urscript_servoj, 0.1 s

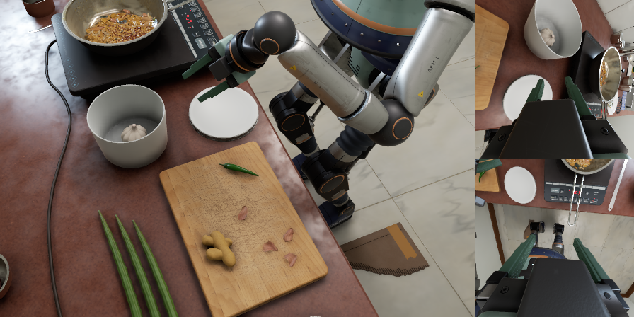R joints 135 25 -96 98 -48 97 -106, 341 -69 347, 0 0 -100, 0 -100 0, 80. L joints 38 27 -22 107 51 -89 66, 533 136 130, 47 -44 -76, 32 -72 61, 44. Torso joints 349. Camera 687 719 740, -22 -52 -82, -93 36 2
servoj([2.3498, 0.4278, -1.6812, 1.7128, -0.8392, 1.6871, -1.8500]) # right
rq_move(0) # right
servoj([0.6646, 0.4732, -0.3870, 1.8704, 0.8877, -1.5450, 1.1552]) # left
rq_move(115) # left
set_torso([0.349])

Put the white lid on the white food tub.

servoj([2.3495, 0.4281, -1.6817, 1.7151, -0.8404, 1.6856, -1.8490]) # right
servoj([0.4902, 0.5075, -0.3238, 1.9997, 0.8693, -1.4393, 1.2697]) # left
rq_move(134) # left
